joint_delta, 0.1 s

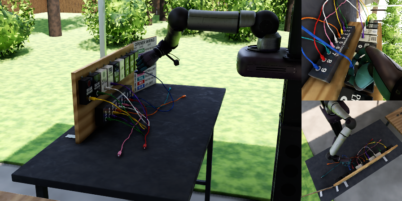R joints -6 87 -64 79 -47 -96 -7, 662 -155 187, 76 -2 -65, 2 100 0, 1, tips 18 35 106, 19 58 108, 6 45 62, -10 44 55, -22 42 50. Torso joints 900. Base. Camera 82 1642 645, 26 -92 -31, -96 -27 0

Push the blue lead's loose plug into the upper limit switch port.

R525517498425492506516499t501508496i501492495m500500501r500500499l501499500 B500500500
